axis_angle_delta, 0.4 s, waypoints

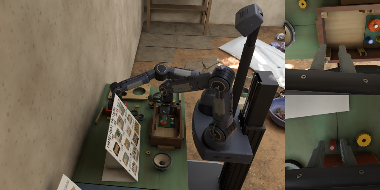R 669 -68 26, 0 4 -100, 100 4 0, 29. L 358 109 197, 0 0 -100, -14 -99 0, 24. Base. Camera 386 1191 1209, 7 -79 -61, -100 -10 1

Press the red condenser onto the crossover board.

right position: 0.0 0.0 0.2; rotation: -0.66 0.74 0.08 0.3; gripper: 0.0
left rotation: -0.75 -0.66 0.01 0.3
base: 0.0 0.0 0.0
